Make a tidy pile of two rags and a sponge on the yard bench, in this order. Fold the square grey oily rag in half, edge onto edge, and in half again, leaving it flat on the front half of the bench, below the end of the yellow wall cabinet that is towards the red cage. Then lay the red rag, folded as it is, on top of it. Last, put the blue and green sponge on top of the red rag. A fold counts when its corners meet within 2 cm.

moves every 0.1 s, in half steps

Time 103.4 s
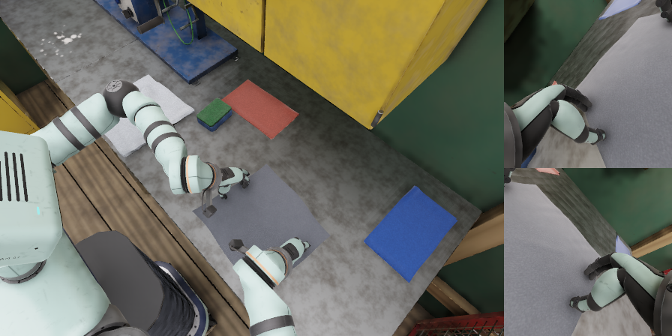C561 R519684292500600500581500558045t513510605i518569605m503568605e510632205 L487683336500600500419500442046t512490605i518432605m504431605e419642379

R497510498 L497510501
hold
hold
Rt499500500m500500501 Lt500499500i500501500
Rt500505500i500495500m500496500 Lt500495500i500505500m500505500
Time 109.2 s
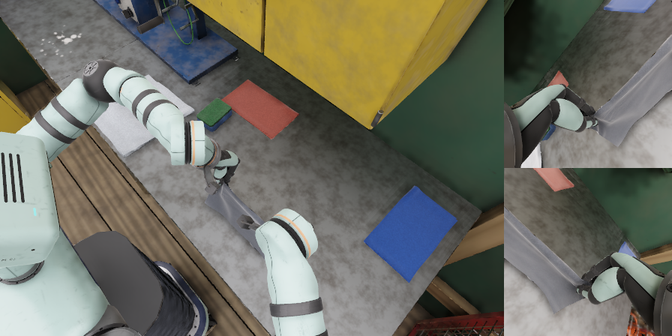C561 R520662294481596482570527566000t515530603i518541605m504535604e513628213 L483662333480596482429473434000t511467604i518459605m504460605e419624374

R547550544494500505500 L547550544494500505500
R544548542495502504500 L543546544495500504500
R542544541495502504500 L541544543495500504500
R542544541495500504500 L541542543495500504500
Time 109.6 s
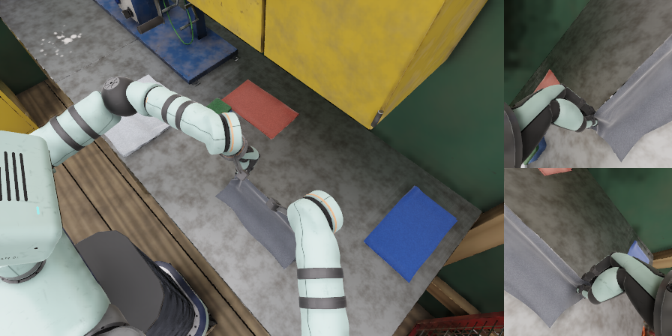C561 R530672304475594477569534564000t515530603i518541605m504535604e518634225 L494673343475594477431466436000t511467604i518459605m504460605e423635373

R539542539496500502500 L541540540498500503500
R534534535496500502500 L535534534498500503500
R525524524 L522522525
L508510510
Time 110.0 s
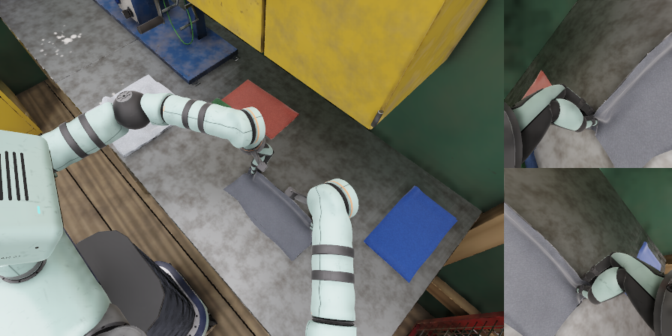C561 R538681311472592474568538563000t515530603i518541605m504535604e520640235 L502681350472592474432462437000t511467604i518459605m504460605e427642369

L499500502
R496496499
hold
hold
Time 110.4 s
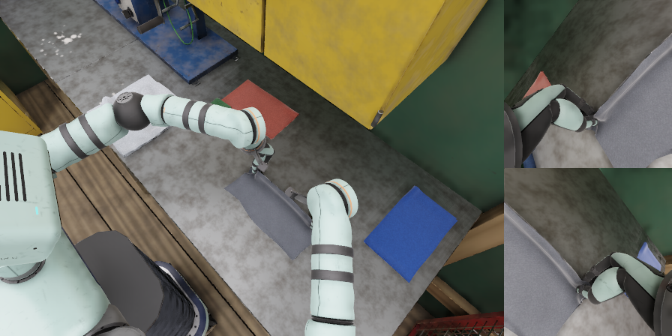C561 R538681311473593474568537563000t515530603i518541605m504535604e520640235 L502681350473593475432463437000t511467604i518459605m504460605e427642369

R501498503t502525488i498484491m501496496 L499498502t505471485i497519490m501508495
R501496503t500509496i499500498m500510501 L501496503t503489495i499502498m500495499
R501496503t498490501i500519501m499525502 L501496503t502512500i500481502m500480501
R502498504503500499500t498482502i500519501m499526503 L501498503501500498500t502520500i500476500m500476501
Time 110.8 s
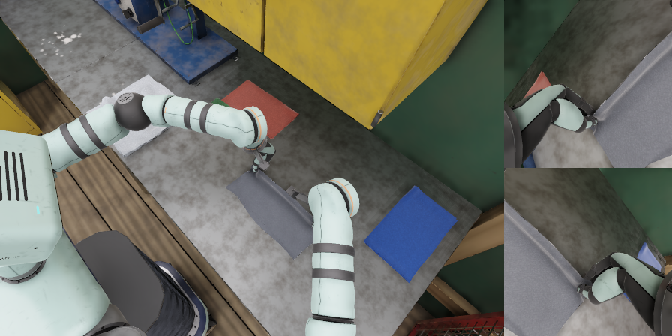C561 R539681312473593474568537563000t514532602i517546605m503544604e520640235 L503681351473593475432463437000t511466603i518455606m502453605e427642369

R504498505506500495500t498478502i500523500m501520500 L501498506504500493500t502525501i499476499m501480501
R504498505511500488500t499488501i500512500m501512500 L503498507511500488500t500514500i500488498
R503496507516500484500m501506500 L503498507514500483500t500505500i500496500m501497500
R504496508518500481500 L503496507518500481500
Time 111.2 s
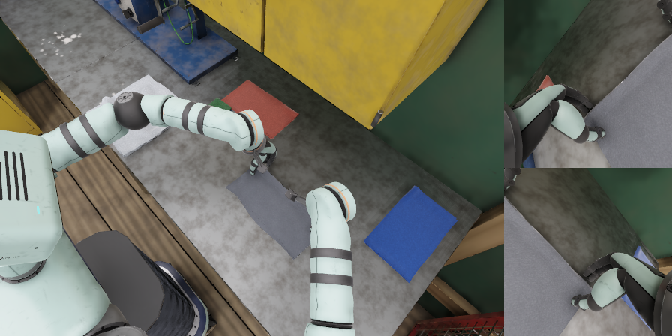C561 R541681313480596482571527566040t512513605i518566605m504565605e520642233 L505682352481596481430473434041t513488604i518434605m503434606e426643371

R504490508519500479500 L504490508518500481500
R503480507517498482500i500499500 L505480506515500481500i500501500
R499464504511492491500 L502466501511504488500
R494452505507482497500 L496456495503510495500
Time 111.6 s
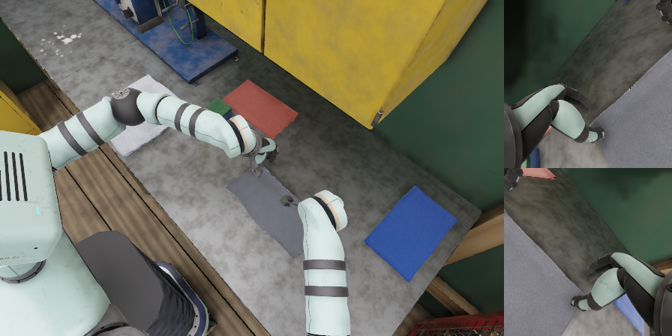C561 R542678315492599493571510570041t512513605i518566606m504566605e519642228 L507678354493599493426490433040t513487604i518434605m503434606e424641373

R486460507504468498500 L492462487501516498500
R480472508504456498500 L487474479501522498500
R478482507504456498500 L485484473499532497500
R481488506503462499500 L481488468501540496500
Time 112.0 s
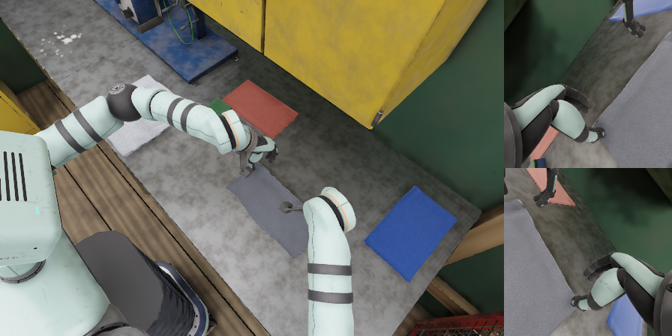C561 R539671317496600494548507588040t512513605i518565606m504566605e519642227 L505672350493600495415492447040t513487604i518434605m503434606e423640375

R484492506503470499500 L478488461501546496500
R485494504503474499500 L477490455501550496500
R481492506504464501500 L478490454501552496500
R477490509506454499500 L483490454501552496500
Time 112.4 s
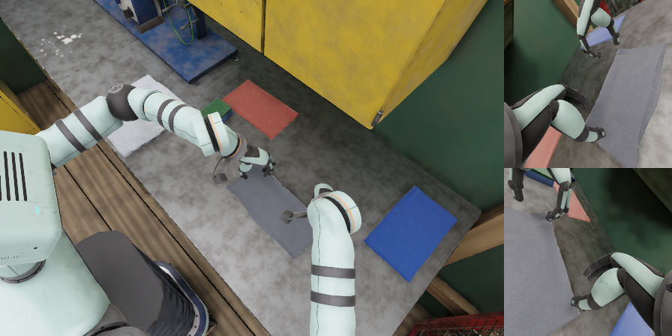C561 R536670318497600496524504597040t512513605i518565606m504566605e519644227 L501670340496600498402496482040t513487605i518434605m503434606e420644378

R475494512504450498500 L487492455499552494500
R472496517504448498500 L490494457499552494500e507536493
R469496520503446499500 L496498459499552497500
R468498522503446499500 L504500459499554497500
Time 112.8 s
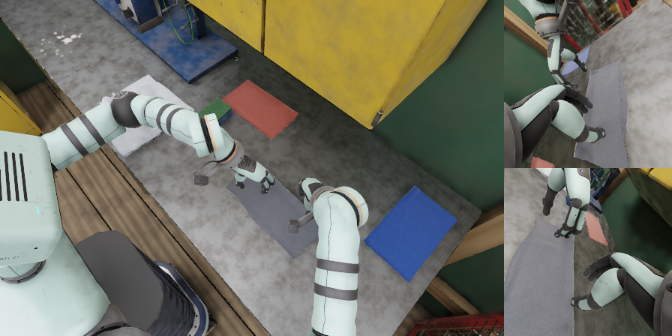C561 R530670322499600499484501599040t512513605i518565606m504566605e520648232 L500670331499600499403499522040t513487605i518434605m503434606e421651377

R467500524503448499500 L509500458499554497500
R468502526503448499500 L513502460499552497500
R468502529502452501500 L516504465501548498500
R470504526500458500500 L519504469501542498500
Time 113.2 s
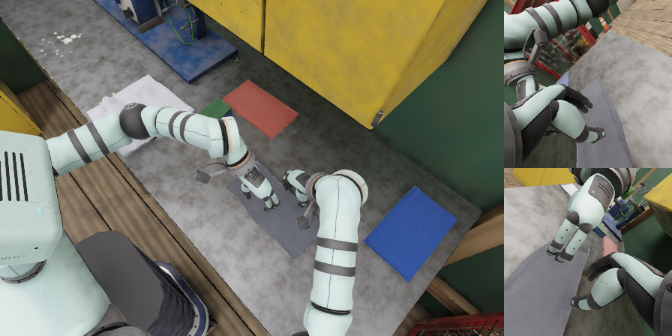C561 R524671328499600500447499585040t512513605i518565606m504566605e520651243 L503671322500600500419500559040t513487605i518434605m503434606e426654370

R475502522500466500500 L514502476499534497500
R482500516500476500500 L510500482498524499500
R487498508501488498500 L504500491500512500500
hold
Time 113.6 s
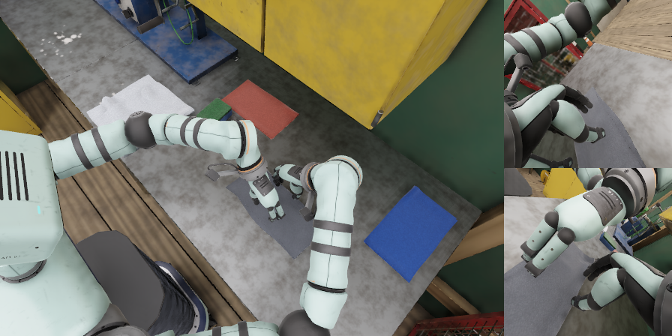C561 R520672332500600501432499573040t512513605i518565606m504566605e520652250 L506672318500600499432501573040t513487605i518434605m503435606e430654364

hold
hold
R499514502498502499500 L499512504500502500500
R501530503498504499500 L503528509501504498500
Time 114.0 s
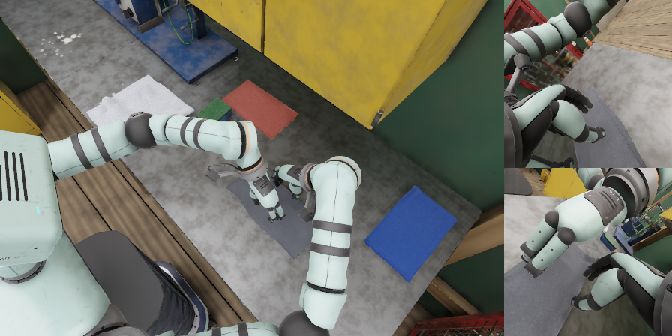C561 R520673332500600500432500574040t512513605i518565606m504566605e520652250 L506673318500600499432501573040t513487605i518434605m503434606e430655364

R501540503500504500500 L503540509501504498500
R499542502500504500500 L503544507500504500500
R497534501 L501536503
R496524499 L497524501
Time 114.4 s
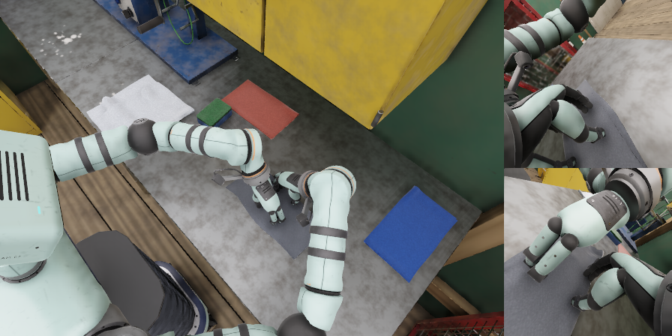C561 R521682332500600500434500575040t512513605i518565606m504566605e519658249 L508682320500600499434501575040t513487605i518434605m503434606e429661364

R496512499 L494512501
Rt501501500
L497502501
Ri500501500
Rt501503500i500497500m500497500 Lt500497500i500503500m500503500
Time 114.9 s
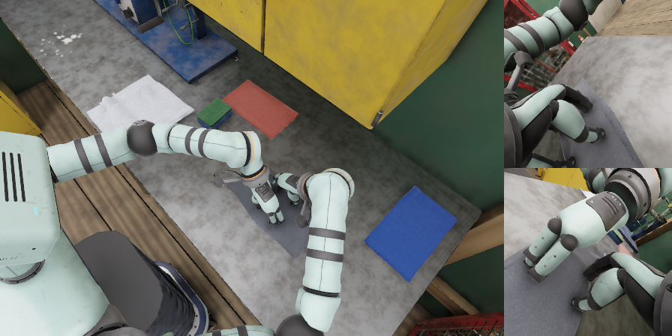C561 R521683332500600501434500575040t512512605i517565605m504565605e519658249 L507684320501600499434501575040t512487604i518435605m503435605e429662364

Rt501505500i500495500m500495500 L500502500t500495500i500505500m500505500
R496504502 Li500505500m500505500
Rt501505500i500495500m500495500 L498502499t500495500i500505500m500505500
Rt501505500i500495500m500495500 Lt500495500i500505500m500505500
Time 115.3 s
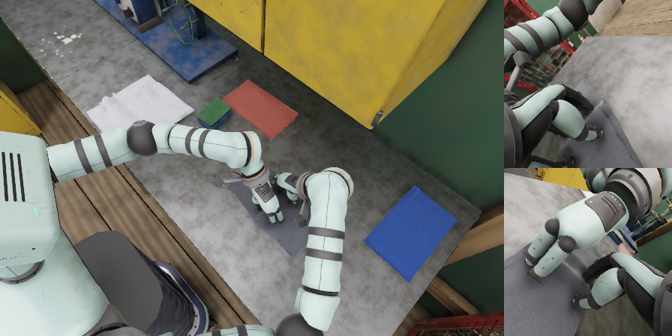C561 R520683332500600500434500575032t512515605i517561605m504560605e519658249 L508684319501600499434501575032t512484605i518440605m503440605e429662363

Rt501505500i500495500m500495500 L500504500i500505500m500505500
Rt500505500i500494500m500495500 Lt501495500i500506500m500505500
Rt500506500i500494500m500495500 Lt501495500i500506500m500505500
R499506502t500506500i500494500m500495500 L500502500t501494500i500506500m500505500
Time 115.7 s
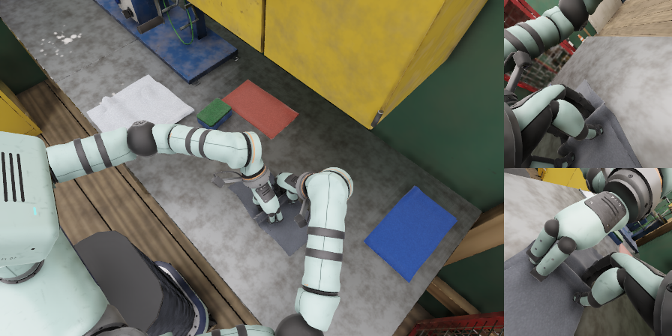C561 R520683332500600500434500575022t512519605i517555606m504554605e519658249 L508684319500600499434501575023t512482605i518446606m503446605e429662363

Rt501506500i500494500m500495500 Lt500494500i500506500m500505500
R500504500t501506500i500494500m500495500 Lt500494500i500506500m500505500
Rt500507500i500494500m500495500 L497504501t500494500i500506500m500505500
Rt500507500i500494500m500495500 Lt500493500i500506500m500505500
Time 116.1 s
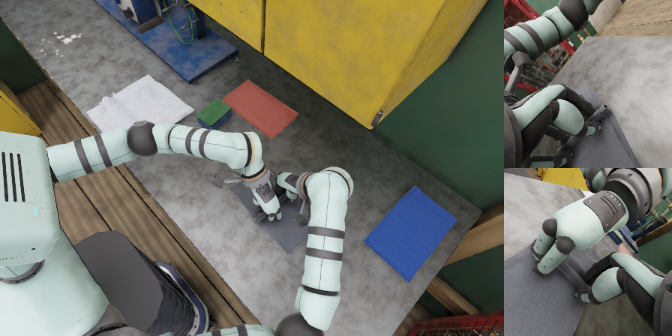C561 R520683333500600500434500575011t512525605i517548606m504548605e519658249 L508684319501600499434501575011t512476605i518453606m503452606e429662363

Rt500507500i500493500m500495500 Lt501493500i500507500m500506500
Rt500508499i500493499m500495500 Lt501493500i500507499m500506500
Rt500508499i500492498m500495500 L500504500t501492499i500507498m500506500
Rt500505499m500494500 Lt500497499m500506499
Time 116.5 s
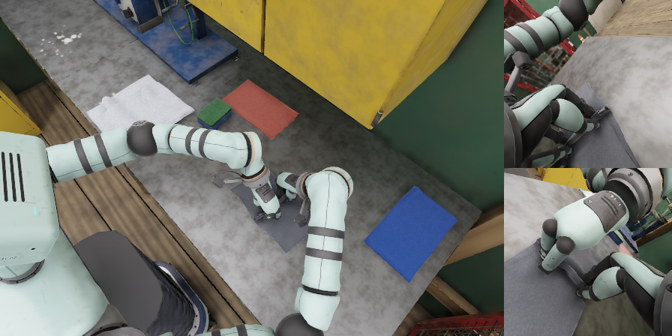C561 R520683332500600500434500575002t512529606i518543606m504544606e519658249 L508683319500600500434501575001t512472606i518459605m503458606e430662363

R499506502t500503499m500494499 Lt502484495i499509496m500505497
Rt501512497i499494498m500496498 L499504502t503472488i497517492m501508495
R500506500t502525491i498486494m500493496 Lt505463481i496522487m501511493
Rt504536483i498479489m501490494
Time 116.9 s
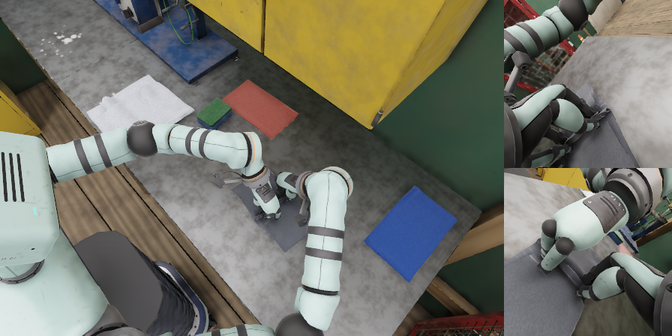C561 R520683333500600500434500575000t513529606i518541605m503542606e519658249 L508684319501600500434501575000t512472605i518460605m504459606e430662363

Rt505538480i497477487m501488493
Rt505538480
L497502501500500500500
hold
R497502501 L497500501
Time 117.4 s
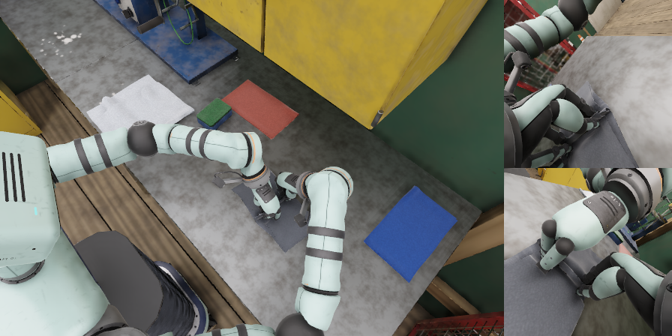C561 R520683333500600500434500575000t513529606i518541605m505542606e519658249 L508684319501600500434500575000t512471605i518459605m505458606e430662363

R497488501 L497486501
R497472501 L499468502
R496460499 L497460501
R495460497 L496462499
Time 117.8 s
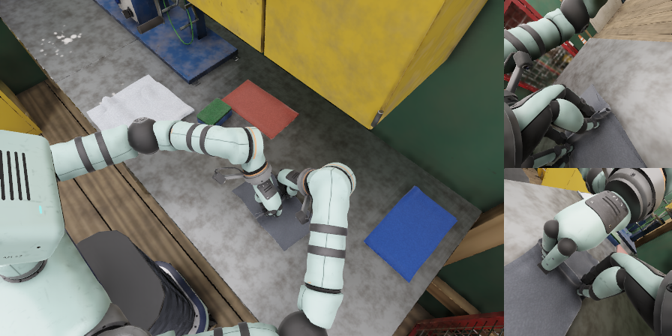C561 R520679333500600500434500575000t513530606i518541605m505542606e520655250 L508679320500600500434500575000t512471605i518460605m505458606e430658363

R495476497 L496476499
hold
hold
L497498501
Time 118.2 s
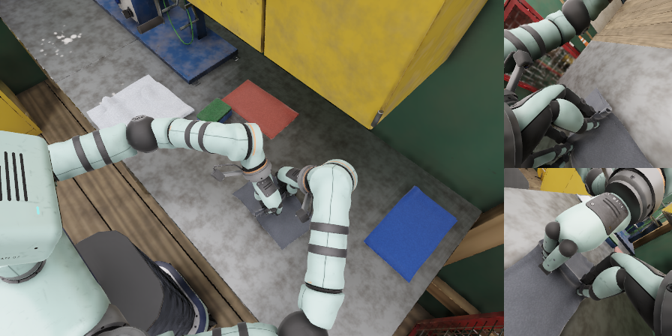C561 R520676332500600500434500575000t513530606i518541605m505542606e520654250 L508676320500600500434500575000t512471605i518460605m505458606e431656363

hold
hold
L496498499
R496498499 L496498499
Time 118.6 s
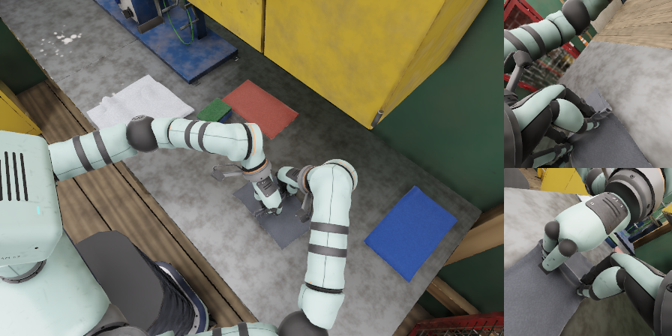C561 R520676332500600500434500575000t513530606i518541605m505542606e520654250 L508676319500600500434500575000t512471605i518459605m505458606e430656363

hold
hold
R483482510 L484482513
R469464525501500503500 L469466527
R457450538504498505500 L455450542502498501500
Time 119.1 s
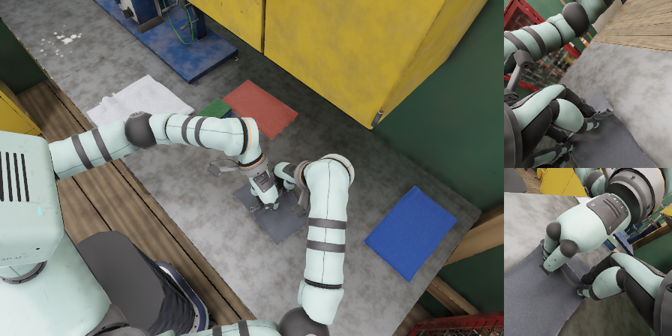C561 R517672335499600500434499575000t513530606i518541605m505542606e519652252 L505673322501600500434501575000t512471605i518459605m505458606e428655367

R450442546507498504500 L447442549
R446438548510498507500m500487492 L444436551502498504500
R446438548510498510500 L442436553502498504500
R449440547510498510500 L445438552502498504500
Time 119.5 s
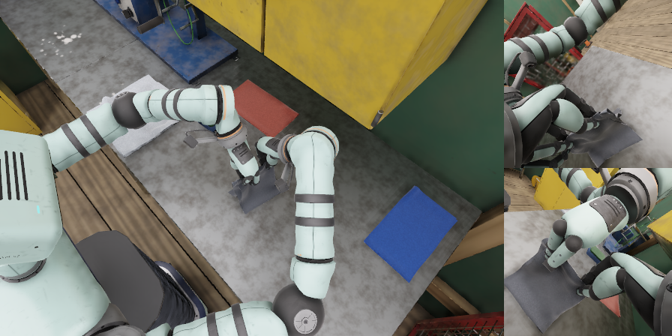C561 R506660346494600506433491574000t513530606i518541605m503542606e517647262 L494660334499600502433498574000t512471605i518460605m505458606e421648377

R451450544510498510500 L447448549504498505500
R464484529508498506500 L461482532
R482518509505498503500 L480518511503500502500
R511538483 L510538485502500504500
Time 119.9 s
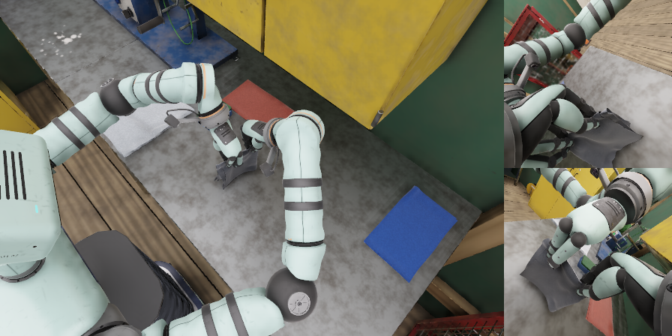C561 R498656353489599512433484572000t513530606i518541605m503542606e516647267 L486656341497600504432495573000t512471605i518460605m505458606e415646383

R534548460502500501500 L533546462502500504500
R541548450 L541548450
R540546452 L540546452502500501500
R536542457 L536542457
